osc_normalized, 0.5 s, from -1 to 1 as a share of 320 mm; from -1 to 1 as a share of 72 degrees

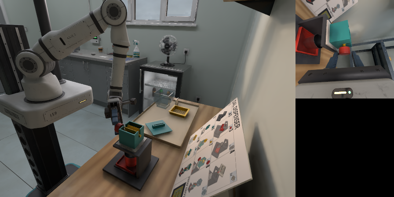R 473 17 983, 65 -75 -13, 0 -17 99, 45. Base. Camera 791 -349 1322, -42 81 -42, 88 47 4

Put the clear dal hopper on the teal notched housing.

[-0.182, 0.228, 0.012, 0.143, 0.025, -0.003, 0.23, 0.000, 0.000, 0.000]
